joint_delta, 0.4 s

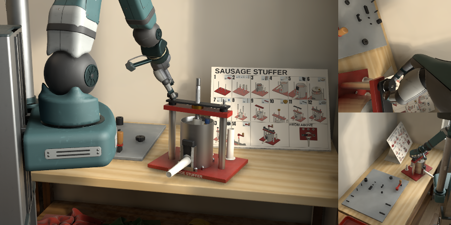R joints -52 10 134 -8 -39, 361 364 1081, 43 -6 -90, 14 99 0, 16, tips 15 24 125, 15 67 126, 6 43 74. Torso joints 730. Base. Camera 63 -1047 1391, 19 95 -25, 98 -20 1

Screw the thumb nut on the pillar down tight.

R508505473556604484t504534487i506467485m500500496 B500500500
